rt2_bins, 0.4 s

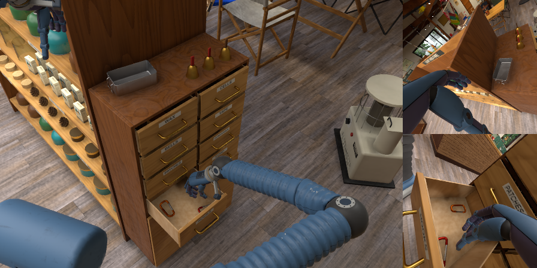R 630 -292 118, 6 -8 -99, 22 97 -6, 26, tips 15 21 145, 23 62 142, 6 62 142, -11 63 137. L 622 119 846, 0 0 -100, -100 0 0, 116, tips 15 27 139, 23 -111 142, 6 -111 142, -10 -112 137. Camera -230 -296 1402, 69 1 -73, 3 -100 2

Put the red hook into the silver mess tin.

0 126 131 119 129 133 184 199 128 128 128 128 128 128 128 128 128 128 128 128 128 128 128 128 128 128 0 128 128 128 128 128 128 128 128 128 128 128 128
